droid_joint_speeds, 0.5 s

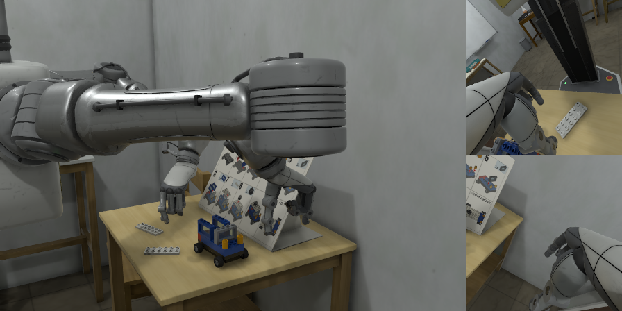R joints 66 86 -69 128 -124 62 -101, 521 -287 195, 2 9 -100, 99 -14 0, 56, tips 11 2 134, 16 100 136, 7 47 80, -11 43 71. L joints 78 50 -88 114 122 -61 -78, 453 89 102, -3 0 -100, 80 59 -2, 41, tips 12 -10 132, 17 -86 128, 7 -47 80, -11 -43 71. Torso joints 709. Base. Camera -83 -928 566, 57 78 -25, 81 -59 0

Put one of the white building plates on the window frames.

[-0.01, 0.00, 0.00, 0.00, -0.01, 0.00, 0.00, 0.47, 0.000, 0.000, 0.000, 0.000, 0.000, 0.000, 0.000, 0.000, 0.000, 0.000, 0.000, 0.000, -0.16, 0.11, -0.32, 0.23, -0.59, 0.65, 0.63, 0.83, 0.006, -0.025, -0.012, 0.002, 0.023, -0.002, 0.000, 0.000, 0.000, 0.000, 0.000, 0.000, 0.003, 0.000, 0.000, 0.000]
